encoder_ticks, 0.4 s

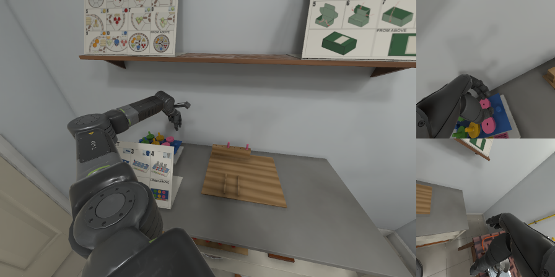R joints 126 49 -63 103 96 -116 55, 350 -233 588, 0 0 -100, 100 0 0, 96, tips 15 -12 123, 21 106 124, 4 106 125, -13 107 122, -28 104 102. L joints 90 94 -90 75 71 -60 33, 362 737 232, -2 -2 -100, -67 -74 3, 24, tips 15 -27 125, 24 -66 126, 6 -66 125, -10 -41 66, -21 -40 59. Torso joints 389. Base. Head 50 35. Camera 46 70 658, 52 63 -58, 77 -64 0
3484,2610,1330,3217,3140,732,2670,96,15,-12,123,21,106,124,4,106,125,-13,107,122,-28,104,102,3068,3118,1029,2896,2858,1370,2429,24,15,-27,125,24,-66,126,6,-66,125,-10,-41,66,-21,-40,59,389,0,0,2048,2621,2452

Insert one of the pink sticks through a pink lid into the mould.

3484,2610,1330,3217,3140,733,2671,96,15,-12,123,21,106,124,4,106,125,-13,107,122,-28,104,102,3051,2972,1050,2917,2729,1255,2706,24,15,-27,125,24,-66,126,6,-67,125,-10,-41,66,-21,-40,59,389,0,0,2048,2621,2451
